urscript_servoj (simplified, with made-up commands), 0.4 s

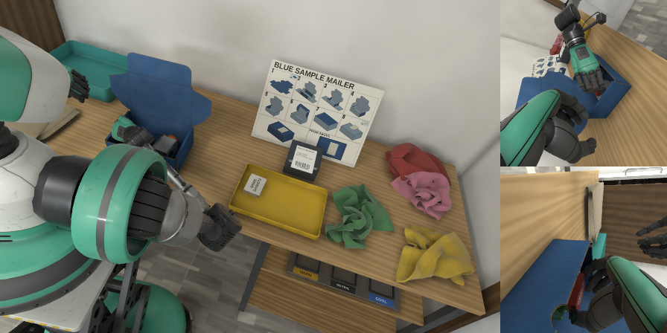R joints 31 29 -53 115 15 -48 -36, 496 23 78, 76 -5 -64, 8 100 2, 46, tips 16 17 124, 21 89 125, 4 67 123, -12 72 122, -27 75 109. L joints 29 34 -4 113 73 -92 -74, 495 200 190, 47 -5 -88, 9 100 -1, 31, tips 15 -24 124, 21 -70 125, 4 -70 125, -13 -70 122, -27 -72 109. Torso joints 254. Base. Camera -229 -397 854, 67 1 -75, 17 -98 14
right: servoj([0.5442, 0.5120, -0.9329, 2.0042, 0.2580, -0.8315, -0.6265])
right: rq_move(133)
right: set_thumb([0.016, 0.017, 0.124])
right: set_index([0.021, 0.089, 0.125])
right: set_middle([0.004, 0.067, 0.123])
right: set_ring([-0.012, 0.072, 0.122])
right: set_little([-0.027, 0.075, 0.109])
left: servoj([0.5144, 0.5967, -0.0638, 1.9637, 1.2782, -1.6006, -1.2996])
left: rq_move(172)
left: set_thumb([0.015, -0.024, 0.124])
left: set_index([0.021, -0.070, 0.125])
left: set_middle([0.004, -0.070, 0.125])
left: set_ring([-0.013, -0.070, 0.122])
left: set_little([-0.027, -0.072, 0.109])
set_torso([0.254])
set_base([0.000, 0.000, 0.0000])

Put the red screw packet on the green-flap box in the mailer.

right: servoj([0.5451, 0.5125, -0.9328, 2.0040, 0.2600, -0.8329, -0.6269])
right: rq_move(88)
right: set_thumb([0.015, 0.007, 0.124])
right: set_index([0.020, 0.098, 0.125])
right: set_middle([0.004, 0.081, 0.124])
right: set_ring([-0.012, 0.085, 0.122])
right: set_little([-0.027, 0.087, 0.109])
left: set_middle([0.004, -0.070, 0.126])
